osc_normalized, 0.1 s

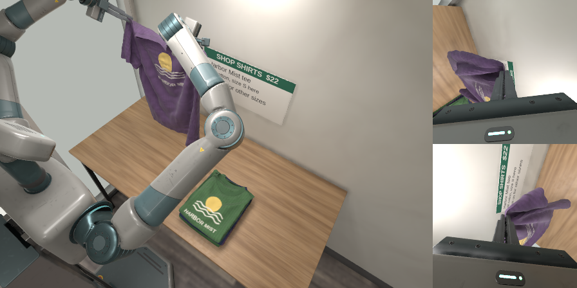R 749 -23 779, 73 21 -65, -67 0 -74, 3. L 749 361 781, 73 -21 -65, 66 -1 75, 3. Base. Camera 31 -582 1319, 53 33 -78, 57 -82 4

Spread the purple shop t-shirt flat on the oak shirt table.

[0.004, 0.010, -0.002, -0.003, 0.003, 0.000, 0.92, 0.004, 0.010, -0.004, -0.002, 0.003, 0.000, 0.92, 0.000, 0.000, 0.000]
